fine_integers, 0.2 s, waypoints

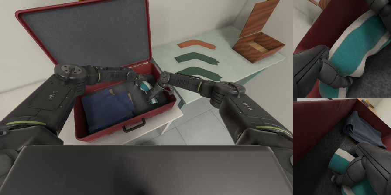R 449 -40 784, -11 -4 -99, -36 93 0, 26, tips 13 13 105, 18 53 106, 3 52 106, -11 48 103, -23 47 92. L 594 31 784, 7 4 -100, -52 86 0, 31, tips 13 -15 104, 17 -58 105, 3 -60 105, -11 -54 102, -24 -55 92. Base. Head 0 60. Camera 121 0 1416, 50 0 -87, 0 -100 0
44885,-3975,78409,5583,-29722,272,2645,1349,1304,10486,1767,5254,10594,331,5163,10586,-1104,4808,10279,-2330,4729,9187,59417,3095,78429,-8229,29508,328,3134,1306,-1470,10437,1711,-5773,10505,318,-5954,10514,-1109,-5406,10221,-2366,-5483,9164,0,0,0,16,10484

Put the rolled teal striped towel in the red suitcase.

44492,-4100,78436,5702,-29672,402,1091,1285,1791,10442,1767,4958,10494,331,4963,10486,-1004,4408,10179,-2312,4689,9179,60089,3495,78418,-7424,29616,393,2881,1222,-1586,10426,1714,-5693,10494,309,-5845,10502,-1078,-5360,10244,-2359,-5472,9164,4,-9,-1,4,10479
